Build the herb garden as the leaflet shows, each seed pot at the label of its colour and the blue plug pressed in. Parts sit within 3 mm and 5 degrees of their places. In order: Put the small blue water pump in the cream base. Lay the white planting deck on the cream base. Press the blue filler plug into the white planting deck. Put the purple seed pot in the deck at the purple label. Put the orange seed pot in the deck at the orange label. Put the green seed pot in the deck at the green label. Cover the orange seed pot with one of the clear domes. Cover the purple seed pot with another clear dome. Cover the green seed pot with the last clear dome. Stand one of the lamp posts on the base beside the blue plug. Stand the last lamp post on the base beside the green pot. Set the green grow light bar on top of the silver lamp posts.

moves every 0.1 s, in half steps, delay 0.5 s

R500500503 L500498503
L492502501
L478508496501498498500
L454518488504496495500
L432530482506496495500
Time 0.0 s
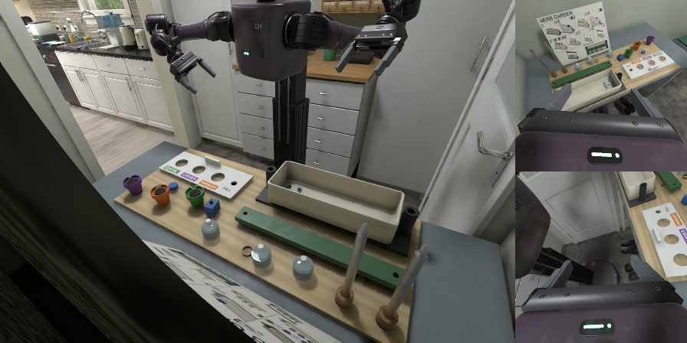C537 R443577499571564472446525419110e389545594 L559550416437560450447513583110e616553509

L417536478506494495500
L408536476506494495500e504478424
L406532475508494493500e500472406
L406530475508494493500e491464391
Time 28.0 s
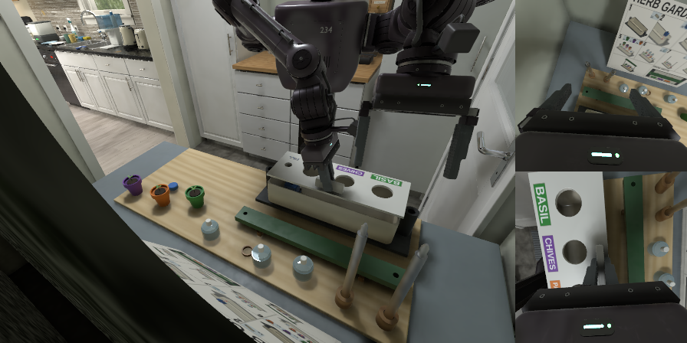C537 R538606368525595484448500414012e484510442 L548559323485589457406500533110e611503407

hold
R496496505501498498500
R495496506
R495496506500500500500
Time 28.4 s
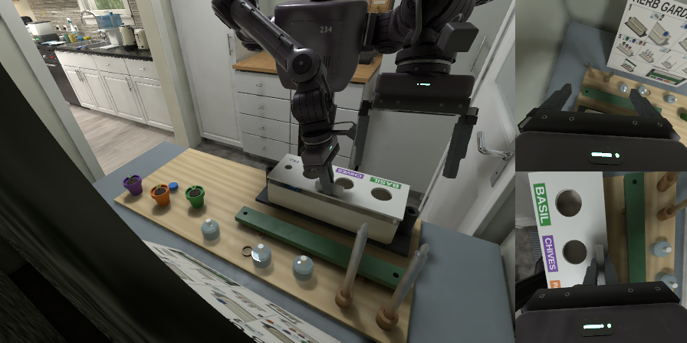C537 R538607368525596484448500415012e484511442 L549559323485589457406500533110e611503407

hold
hold
R498504503
R499510502
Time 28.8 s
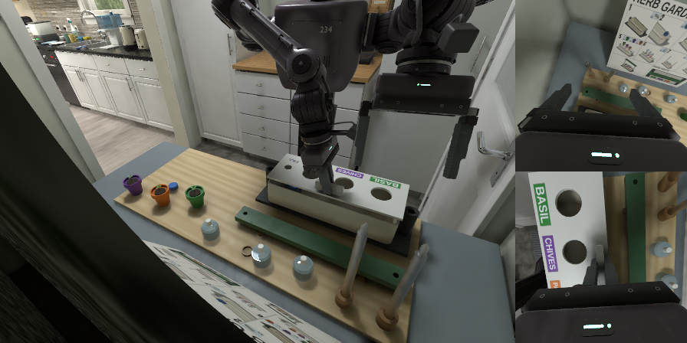C537 R537607368526596485449500414012e483511442 L548559323485589457406500533110e611503407

R498512503
R498512503
R498510503
R499508504
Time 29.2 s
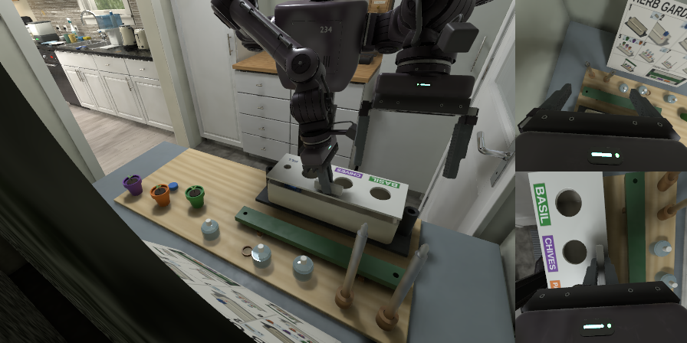C537 R537607368525596485449500414012e483511442 L548559323485589457406500533110e611503407

hold
hold
hold
hold
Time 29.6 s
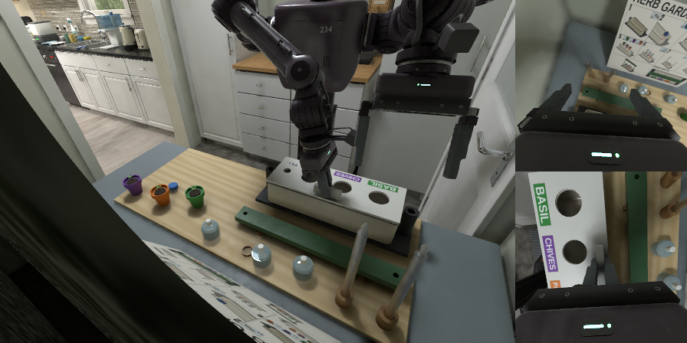C537 R537611368525596485449500414012e483513441 L548559323485589457406500533110e611503407

hold
R500498503500500500517
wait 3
R498498503
hold
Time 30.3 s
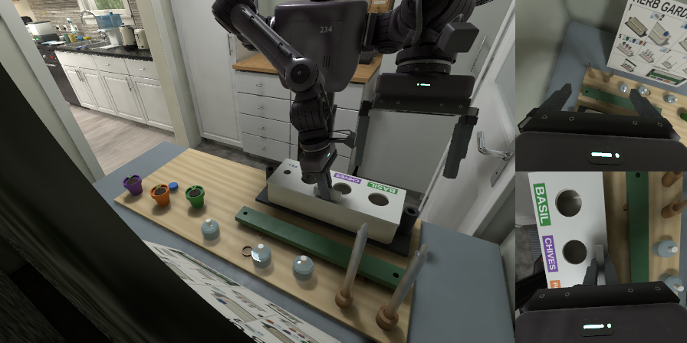C537 R537611368525596485449500414012e483513441 L548559323485589457406500533110e611503407

hold
hold
R496492505
R495476506
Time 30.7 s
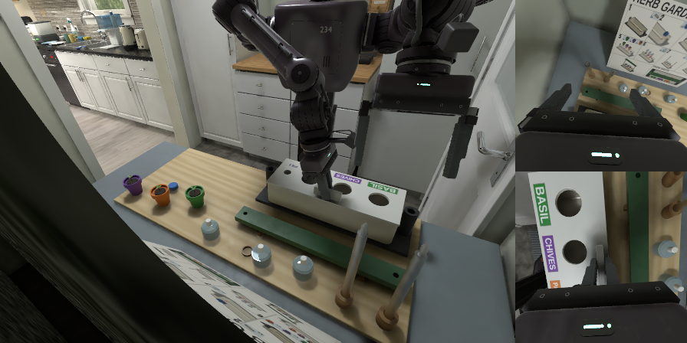C537 R537611368525596485449500414028e484513441 L548559323485589457406500533110e611503407

R482462511500506500503
R460454517500514500500
R435462527502522501505
R419476532502530501500
R411490533502534501504
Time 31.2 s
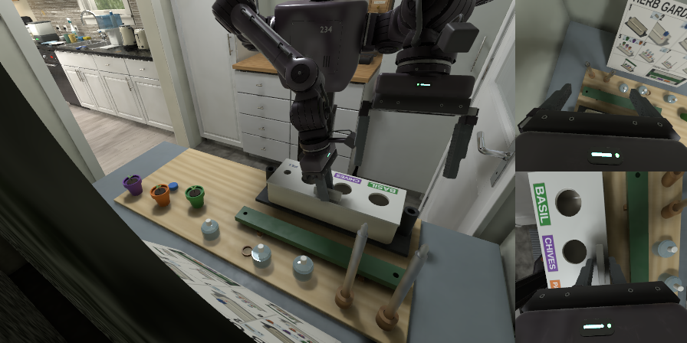C537 R537611368525596485449500414029e483513441 L548559323485589457406500533110e611503407

R408492534503536502500
R409492535503536502503
R408492536503536502500
R408492536503534502503
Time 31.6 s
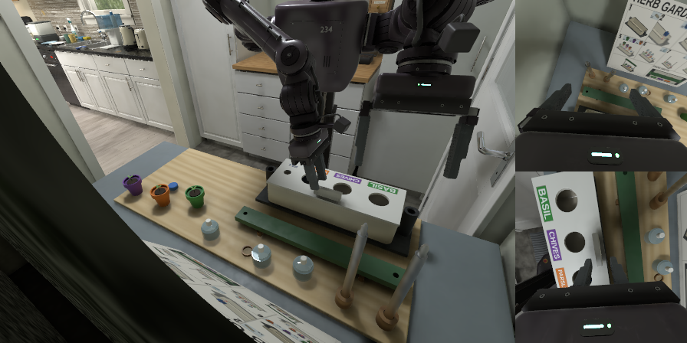C537 R527602372522596482438500421034e472505447 L549559324485589457406500533110e611503407

R409492535502534501500e447506538
R409496535502536501500e447512538
R409500535503536502500e453514537
R409506535503534502504e454520535
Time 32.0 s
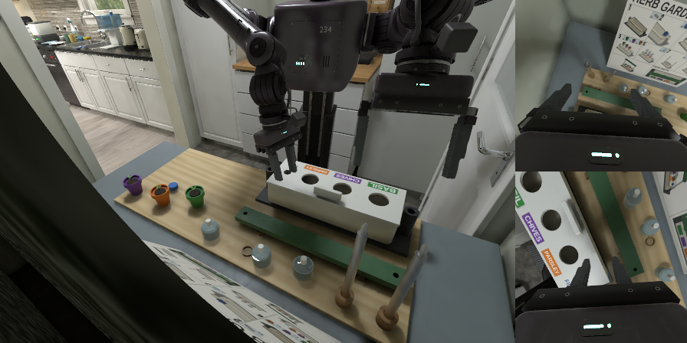C537 R507601379516596479419500441041e458503456 L548559323485589457406500533110e611503407

R409512535504534501500e452530534
R410520538504536501500e454536535
R411528536502536501500
R411532536502536501500
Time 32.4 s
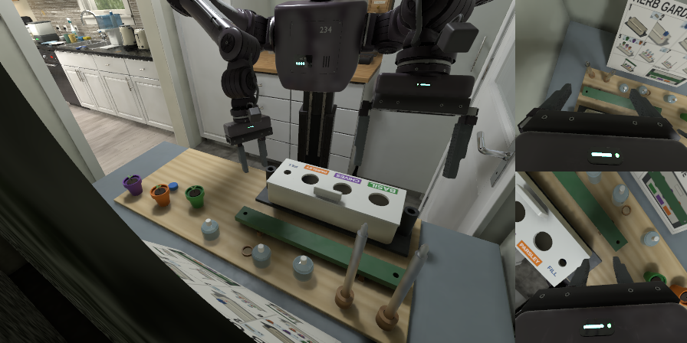C537 R489600385510597477408500462044e448503463 L548559324485589457406500533110e611503407

R411534536503536500500e467540531
R411538536503534500500e470540530
R411538536504534501500e475536527
R412536534503536500500e477540528
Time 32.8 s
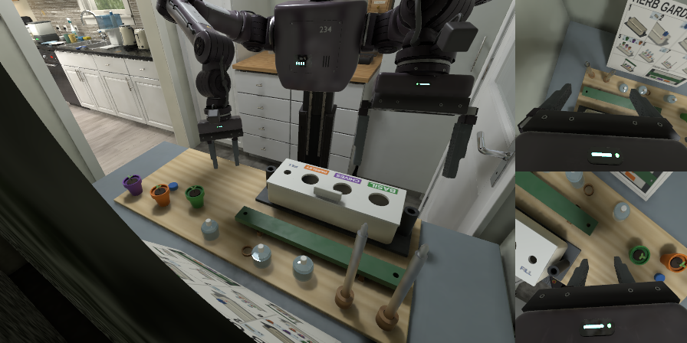C537 R466603393502597478400500491048e435511475 L548559324485589457406500533110e611504407

R412536534503536500500e480540527
R418532534503532500500e487526520
R429528529502528501500
R445522524502522501500
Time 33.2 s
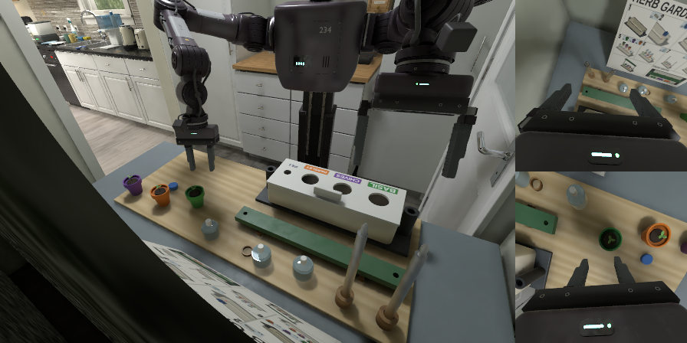C537 R446611401497598480402500518048e428518483 L548559324485589457406500533110e611503407

R464514518500516500500
R482506511500510500500
hold
R502498501
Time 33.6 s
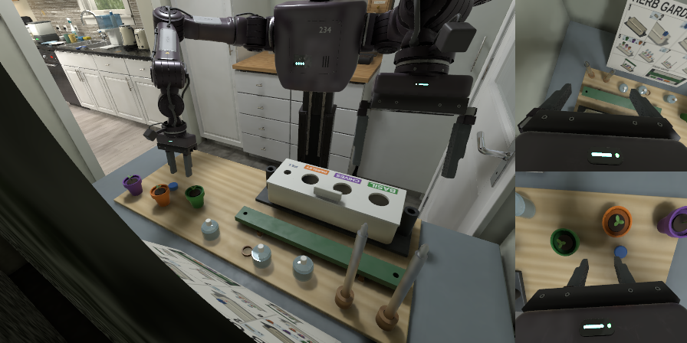C537 R427619408493598484410501543048e424525489 L548559324485589457406500533110e611504407

hold
hold
hold
hold
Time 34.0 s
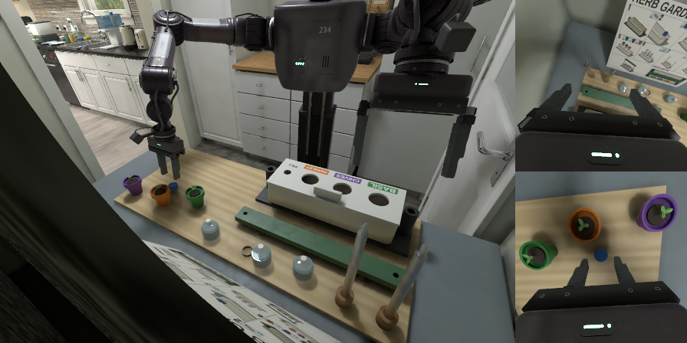C537 R420622411491598485415500552048e423526491 L548559324485589457406500533110e611504407

R506498499
hold
R504498501
hold
hold
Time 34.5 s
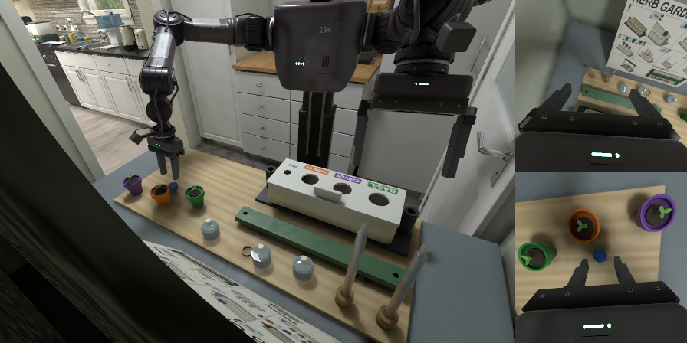C537 R420622411491598485415500552048e424526491 L548559324485589457406500533110e611504407

R502508501
R500522500
R498534499
R500538497
R500532500e503522482
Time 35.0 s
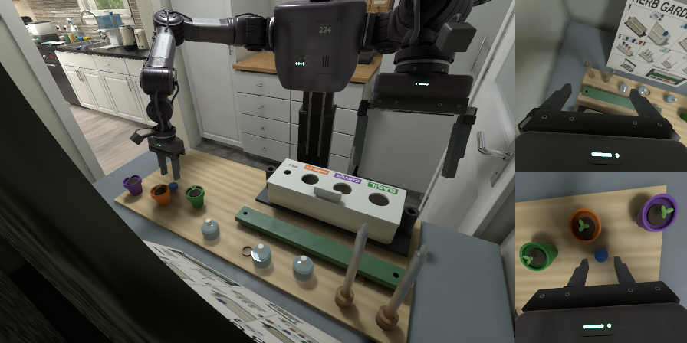C537 R421622411491598485415500552048e424526491 L548559324485589457406500533110e611504407

R500522500e501524488
R500510503
R500502503500498500500
R502498501
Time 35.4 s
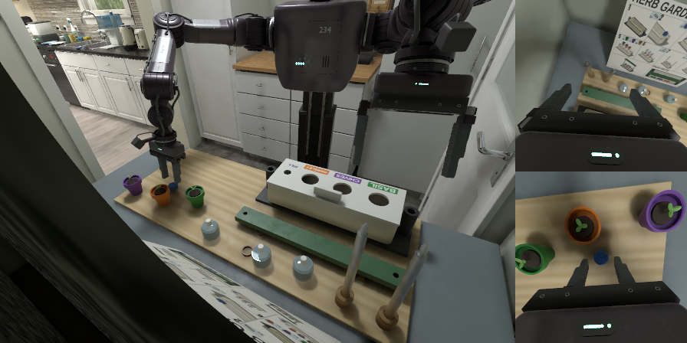C537 R420628410491598485415500552048e424529488 L548559324485589457406500533110e611504407

R503498502502500501460
R503498502500500500460
R502496501500500500460
hold
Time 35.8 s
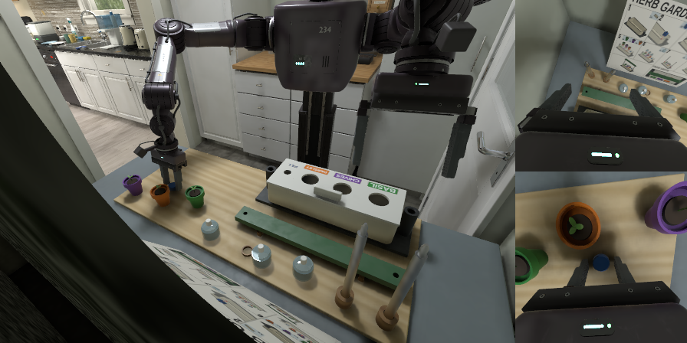C537 R420633410491598485415500552048e424532488 L548559324485589457406500533110e611503407

R502498501499500502460
R502498501499500502469
R502496501
R502482501
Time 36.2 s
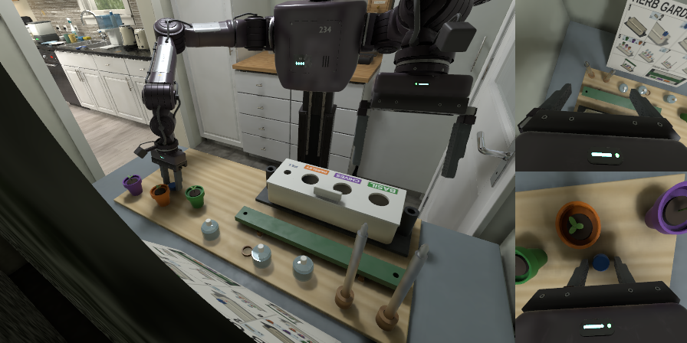C537 R420633410491599485414500551048e424532488 L548559324485589457406500533110e611503407

R507464500
R528450499500496500500
R555444496500488500500
R579444491500484500500
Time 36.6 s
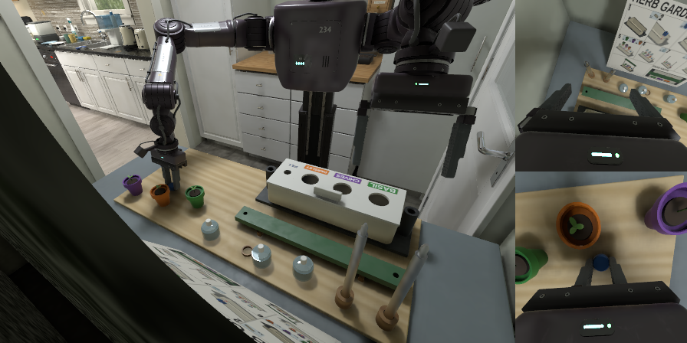C537 R420633410491598485414500551030e424532488 L548559324485589457406500533110e611503407

R594450488500480500500
R598452485500480500500
R597454487501480498500e521474458
R600454487501478498500e524470458
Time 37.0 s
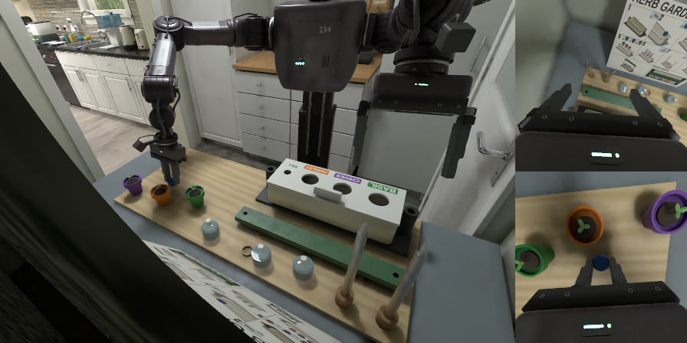C537 R424625409491598485413500549030e424528489 L548559324485589457406500533110e611503407

R600456489500478500500
R601462488500480500500
R604468487500478500500
R607478487500478500500
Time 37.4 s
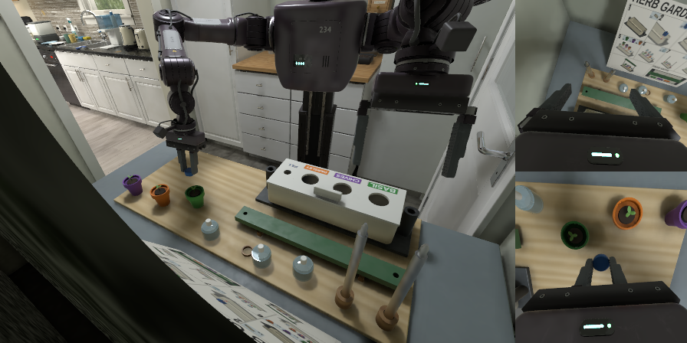C537 R441615407493598483408500538030e425525486 L548559324485589457406500533110e611503407

R608486485500478500500e545484439
R607494487501476498500e550486440
R607496487501476498500
R607498487500478500500
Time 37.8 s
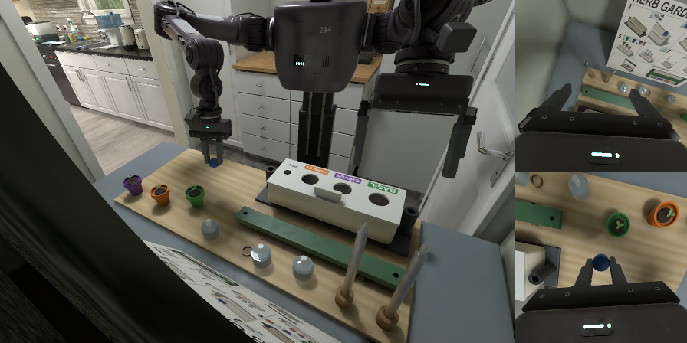C537 R465605403496598483402500521030e432518475 L548559324485589457406500533110e610504407

R604500487498478499500
R593506489498480499500
R576510492500484500500
R542518497
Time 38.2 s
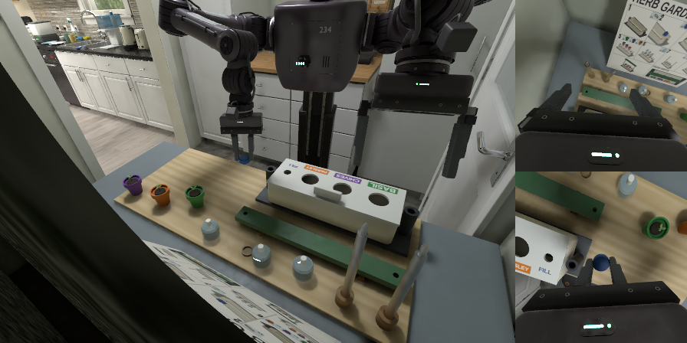C537 R489603400499599483400500503030e442515462 L548559324485589457406500533110e610504407

R513524502498496499500
R499518504
hold
hold
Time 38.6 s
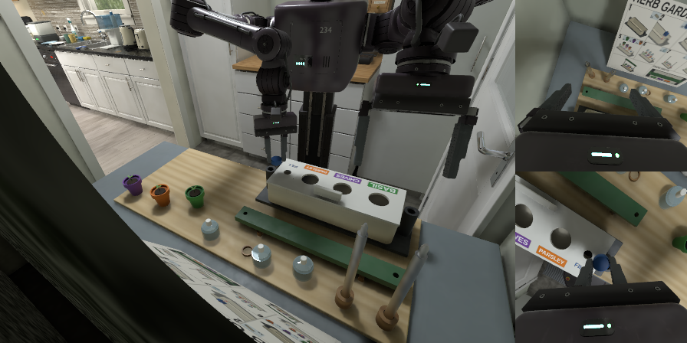C537 R509603397501599483401500489030e452516454 L548559323485589457406500533110e611504407

hold
hold
R499498502
R496498502
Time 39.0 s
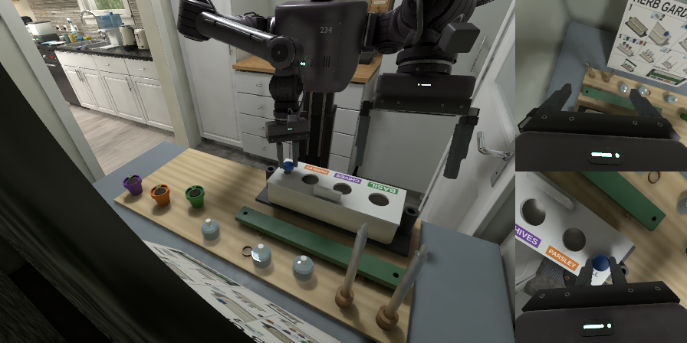C537 R514608396502598483401500484030e456518450 L548559323485589457406500533110e611504407

hold
hold
hold
R500506503
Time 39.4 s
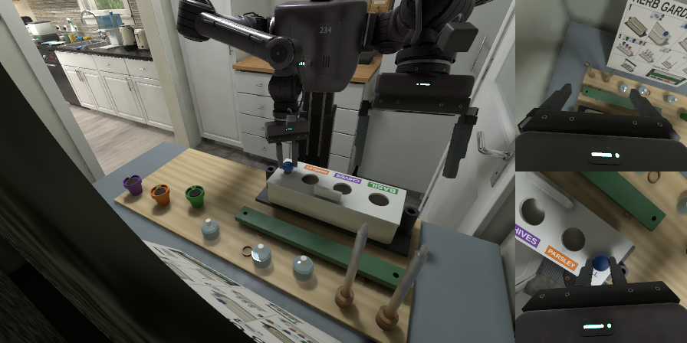C537 R514608396502598483401500484030e456518450 L548559324485589457406500533110e611504407

R500514503
R500518503
R499518502
R499518502
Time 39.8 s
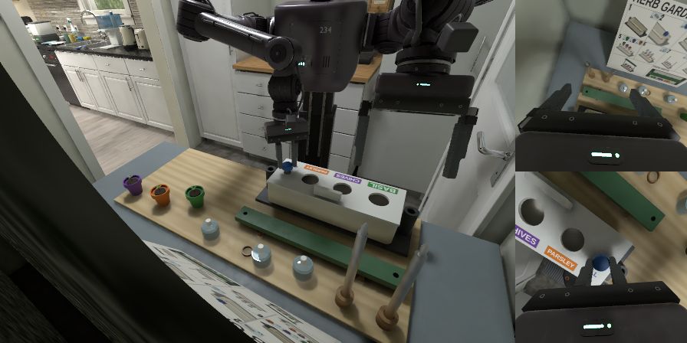C537 R514608396502598483401500484030e455518450 L548559324485589457406500533110e611504407

R498520503
R498526503
R498534503e509512492
hold
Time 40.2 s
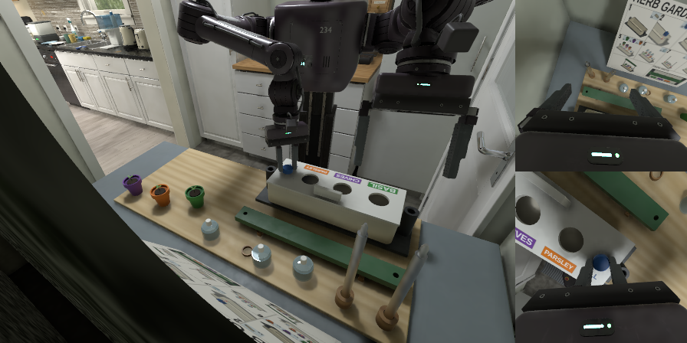C537 R514611396502598483401500484030e456520450 L548559323485589457406500533110e611504407

hold
R498516503
R498506503
R498496503
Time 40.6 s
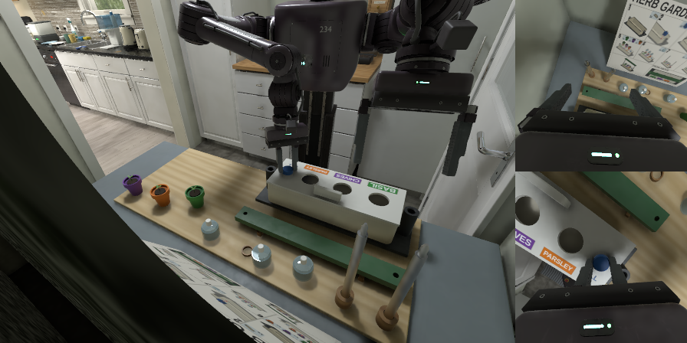C537 R514612396503598481401500484031e455520450 L548559324485589457406500533110e610504407

R498488503
R499488504
hold
hold
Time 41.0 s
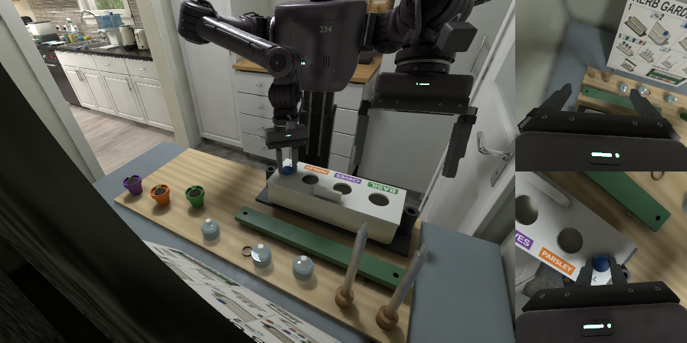C537 R514612396503598482401500484030e456520449 L548559324485589457406500533110e610504406

hold
R499502502
R500506503500500497514
R499504504
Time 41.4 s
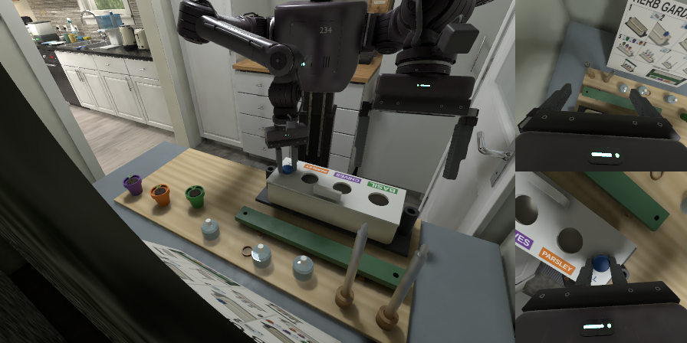C537 R514611396502599483401499484030e456519449 L548559323485589457406500533110e611504407

R499500504500500500500
hold
hold
hold
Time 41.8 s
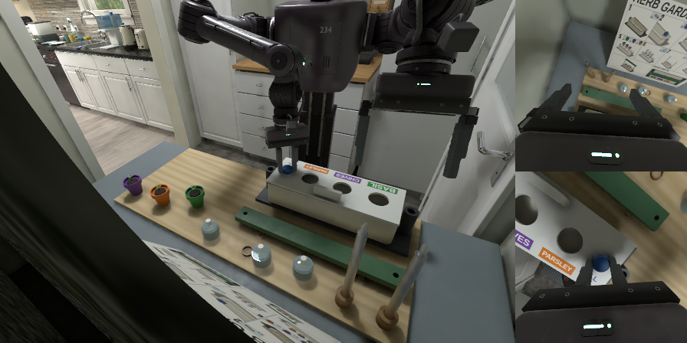C537 R514612396502598483401500484030e456520449 L548559323485589457406500533110e611503407

hold
hold
R499496502
R499484504
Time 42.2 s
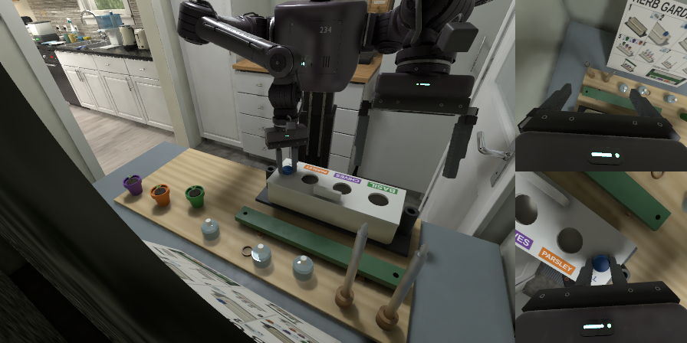C537 R514612396502598483401500484030e456520450 L548559324485589457406500533110e611503407

R495468506500502500500
R470462510497506500500
R443466513496512499504
R416482512494518498500
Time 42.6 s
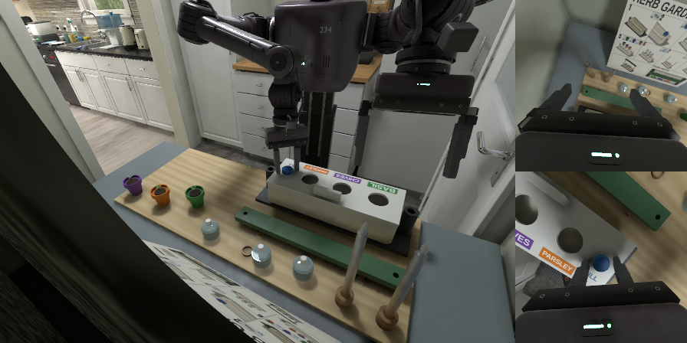C537 R514612396502598483401500484044e456520450 L548559324485589457406500533110e611503407

R399500512494520498507
R393508513493520500500
R393510513493522500503e449506559
R396508513492522501500e453508560
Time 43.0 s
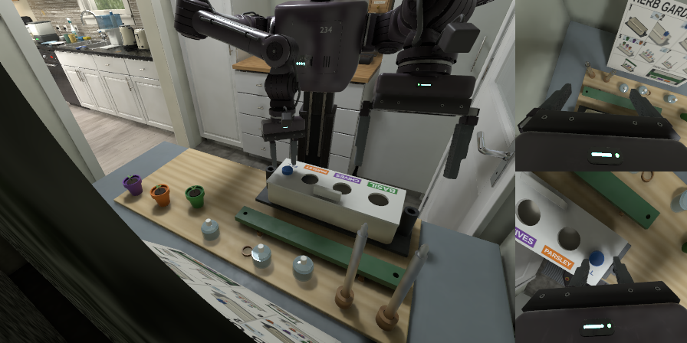C537 R510606397502598481401499487044e453517452 L549559323485589457406500533110e611503407

R397506511492522501503e456516559
R396510513494520501500e463518557
R394508511493520502500e468516556
R394508511493522502500e472516554
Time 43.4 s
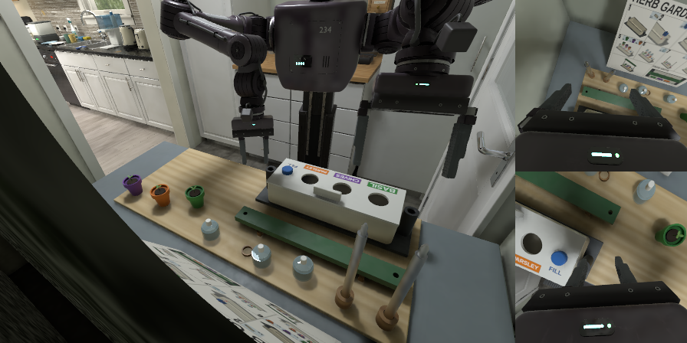C537 R485606400499597476400501505054e437518468 L548559324485589457406500533110e611504407

R396506513493522502505e476516552
R396506513493522502500e480514550
R396506513492522504503
R396508513492522504500
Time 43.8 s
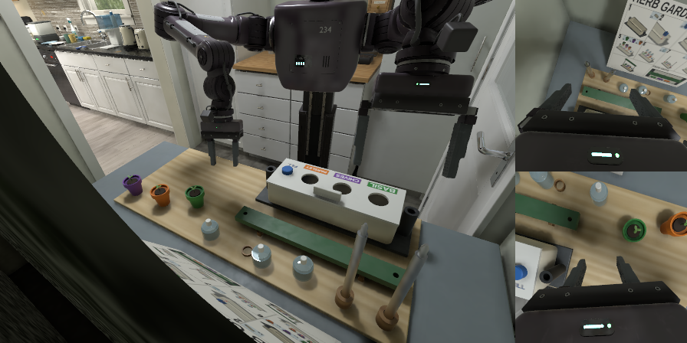C537 R462608402494596471402500521057e428521482 L548559324485589457406500533110e611504407

R396508513493522502503
R396506513495522504500
R396506513494520505503
R397506511492520504500
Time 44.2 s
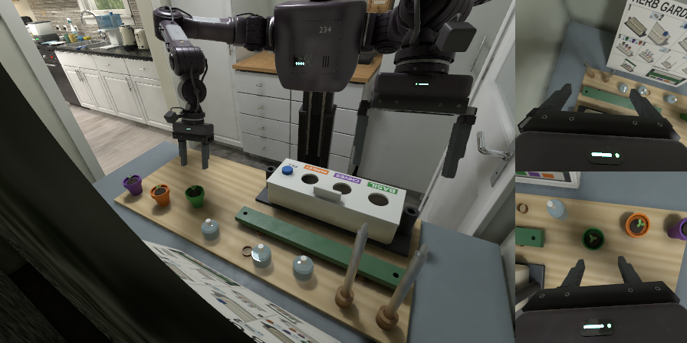C537 R442609404489594468406501535065e424524491 L548559324485589457406500533110e611503407

R400506513494522505500e499504512
R409504512494520505500
R423502510495516504503
R446502509498512503500
